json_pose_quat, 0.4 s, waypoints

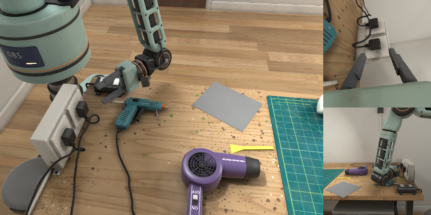R 337 361 98, 79 -61 -7, 5 -5 100, 55. Camera 845 628 629, -67 -11 -74, -14 99 -2
{"arm": {"position": [0.337, 0.361, 0.098], "rotation": [0.611, 0.657, 0.320, 0.303], "gripper": 0.055}}

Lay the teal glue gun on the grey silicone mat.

{"arm": {"position": [0.324, 0.398, 0.123], "rotation": [0.428, 0.726, 0.464, 0.271]}}
